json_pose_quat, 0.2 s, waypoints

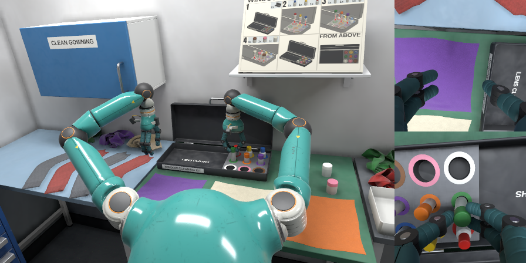R 593 -87 91, 1 1 -100, 22 98 1, 14, tips 0 -15 145, 12 15 146, -12 15 146. L 472 237 168, 0 0 -100, 98 -22 0, 59, tips 0 39 145, 12 -38 147, -12 -37 146. Base. Camera -530 -111 698, 90 14 -42, 12 -99 -8
{"right": {"position": [0.593, -0.087, 0.091], "rotation": [0.004, 0.110, 0.994, 0.006], "gripper": 0.014, "thumb": [0.000, -0.015, 0.145], "index": [0.012, 0.015, 0.146], "middle": [-0.012, 0.015, 0.146]}, "left": {"position": [0.472, 0.237, 0.168], "rotation": [0.002, 0.781, 0.625, 0.001], "gripper": 0.059, "thumb": [0.000, 0.039, 0.145], "index": [0.012, -0.038, 0.147], "middle": [-0.012, -0.037, 0.146]}, "base": [0.000, 0.000, 0.000]}

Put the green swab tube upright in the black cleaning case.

{"right": {"position": [0.593, -0.087, 0.084], "gripper": 0.000, "thumb": [0.000, -0.008, 0.143], "index": [0.012, 0.009, 0.145], "middle": [-0.012, 0.009, 0.144]}, "left": {"gripper": 0.060}}
